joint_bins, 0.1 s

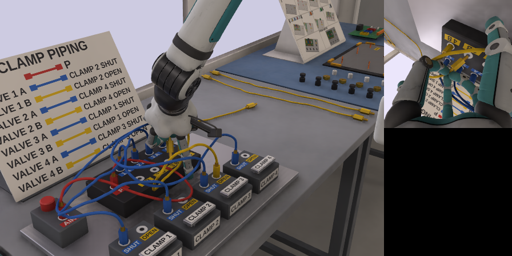R joints -36 46 104 -66 41 42, 596 210 104, 47 -40 -79, 64 77 0, 3, tips 0 -9 134, 99 -32 139, 5 8 133, -7 7 133, -105 -34 136. Torso joints 802. Base. Camera -2 843 558, 57 -69 -45, -77 -64 -1

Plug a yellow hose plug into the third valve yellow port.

128 128 128 128 128 128 0 128 128 128 128 128 128 128 128 128 128 128 128 128 128 128 128 128 128 128
